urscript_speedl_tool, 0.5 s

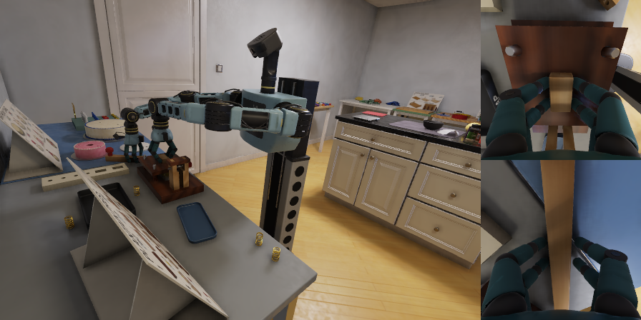R -509 476 1086, 0 100 0, -3 0 100, 39, tips 19 -28 130, 19 27 131, -19 27 131, -19 -28 131. L -309 393 921, 0 100 -1, 78 0 63, 26, tips 19 21 130, 19 -21 130, -19 -21 130, -19 21 131. Base. Camera 494, 3 38 92, 100 -7 0

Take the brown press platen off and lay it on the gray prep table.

speedl(in_tool([0.000, -0.001, -0.045, 0.00, 0.00, 0.00]), a=5) # right
rq_move(159) # right
set_thumb([0.000, 0.000, 0.000]) # right
set_index([0.000, 0.000, 0.000]) # right
set_middle([0.000, 0.000, 0.000]) # right
set_ring([0.000, 0.000, 0.000]) # right
speedl(in_tool([-0.001, 0.000, -0.045, 0.00, 0.00, 0.00]), a=5) # left
rq_move(230) # left
set_thumb([0.000, 0.000, 0.000]) # left
set_index([0.000, 0.000, 0.000]) # left
set_middle([0.000, 0.000, 0.000]) # left
set_ring([0.000, 0.000, 0.000]) # left
set_base([0.000, 0.000, 0.000])
